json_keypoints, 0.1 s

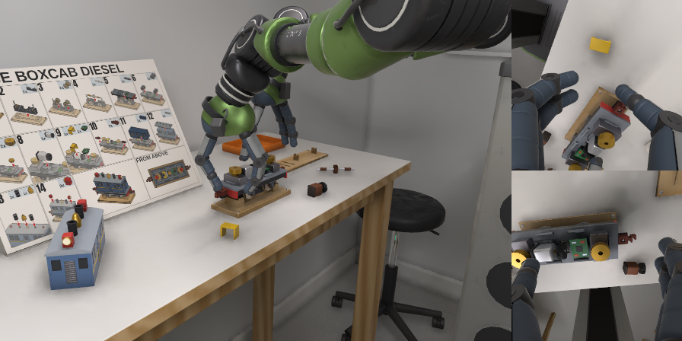R 369 -29 107, 0 0 -100, -2 -100 0, 126, tips 0 -75 145, 12 74 147, -12 74 147. L 319 137 84, -8 -4 -100, 91 41 -9, 41, tips 0 30 146, 12 -28 147, -12 -28 147. Base. Camera -166 697 351, 58 -75 -31, -79 -62 2
{"right": {"points": [369.2, -28.3, 227.1, 370.6, 44.2, 106.7, 367.0, -101.8, 107.4], "thumb": [0.0, -74.9, 145.4], "index": [11.5, 74.3, 146.5], "middle": [-11.5, 74.0, 147.0]}, "left": {"points": [328.4, 141.3, 203.4, 346.6, 149.3, 81.2, 291.3, 124.4, 86.5], "thumb": [0.0, 29.9, 145.6], "index": [11.5, -28.2, 146.6], "middle": [-11.5, -28.1, 146.7]}, "base": [0.0, 0.0, 0.000]}

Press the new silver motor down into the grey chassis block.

{"right": {"points": [368.8, -29.2, 227.0, 370.3, 43.9, 107.0, 366.8, -102.2, 107.0], "thumb": [0.0, -74.7, 145.6], "index": [11.5, 74.3, 146.9], "middle": [-11.5, 73.9, 147.1]}, "left": {"points": [310.4, 166.1, 178.0, 329.4, 178.4, 56.2, 276.0, 148.0, 60.3], "thumb": [0.0, 29.8, 145.7], "index": [11.5, -28.5, 146.8], "middle": [-11.5, -29.1, 146.3]}}
